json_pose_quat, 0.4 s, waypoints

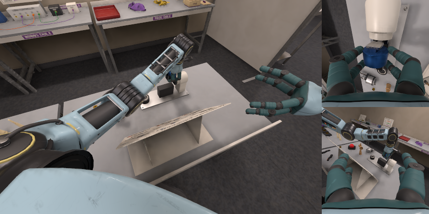R 456 -150 1180, 17 96 -20, 97 -13 21, 112, tips 19 -66 131, 19 66 131, -19 66 131, -19 -66 131. L 661 172 981, 26 25 -93, -67 -65 -36, 50, tips 19 33 130, 19 -33 131, -19 -29 131, -19 29 130. Base. Camera 123 25 1439, 55 21 -81, 36 -93 0
{"right": {"position": [0.456, -0.150, 1.180], "rotation": [0.351, -0.537, -0.558, -0.526], "gripper": 0.112, "thumb": [0.019, -0.066, 0.131], "index": [0.019, 0.066, 0.131], "middle": [-0.019, 0.066, 0.131], "ring": [-0.019, -0.066, 0.131]}, "left": {"position": [0.661, 0.172, 0.981], "rotation": [0.167, -0.905, 0.384, -0.070], "gripper": 0.050, "thumb": [0.019, 0.033, 0.130], "index": [0.019, -0.033, 0.131], "middle": [-0.019, -0.029, 0.131], "ring": [-0.019, 0.029, 0.130]}, "base": [0.000, 0.000, 0.000]}

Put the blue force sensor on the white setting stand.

{"left": {"position": [0.664, 0.171, 0.973], "gripper": 0.035, "thumb": [0.019, 0.016, 0.127], "index": [0.019, -0.007, 0.124], "middle": [-0.019, -0.005, 0.123], "ring": [-0.019, 0.004, 0.123]}, "base": [0.000, 0.000, -0.001]}
